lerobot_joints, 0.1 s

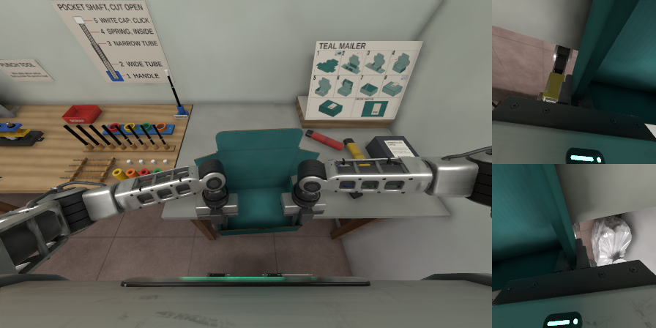R joints 59 44 -101 116 66 -78 75, 263 -159 797, -21 -4 -98, 5 -100 3, 9. L joints 38 29 -77 108 63 -94 77, 246 76 793, -34 -2 -94, 6 -100 0, 9. Torso joints 463. Base. Head 0 55. Camera 112 0 1325, 57 0 -82, 0 -100 0
{"right_j1.pos": 59.0, "right_j2.pos": 44.2, "right_j3.pos": -100.7, "right_j4.pos": 116.5, "right_j5.pos": 65.8, "right_j6.pos": -77.6, "right_j7.pos": 74.6, "right_grip.pos": 9, "left_j1.pos": 38.3, "left_j2.pos": 29.4, "left_j3.pos": -77.0, "left_j4.pos": 107.7, "left_j5.pos": 62.9, "left_j6.pos": -93.6, "left_j7.pos": 77.0, "left_grip.pos": 9, "t1.pos": 463.3, "forward.pos": 0.0, "left.pos": 0.0, "turn_left.pos": 0.0, "pan.pos": -0.1, "tilt.pos": 55.0}

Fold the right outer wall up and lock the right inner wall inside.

{"right_j1.pos": 59.4, "right_j2.pos": 42.1, "right_j3.pos": -100.9, "right_j4.pos": 114.6, "right_j5.pos": 66.0, "right_j6.pos": -79.1, "right_j7.pos": 74.1, "right_grip.pos": 23, "left_j1.pos": 38.5, "left_j2.pos": 29.2, "left_j3.pos": -76.9, "left_j4.pos": 107.6, "left_j5.pos": 63.2, "left_j6.pos": -93.8, "left_j7.pos": 76.9, "left_grip.pos": 7, "t1.pos": 463.2, "forward.pos": 0.0, "left.pos": 0.0, "turn_left.pos": 0.0, "pan.pos": -0.2, "tilt.pos": 54.9}
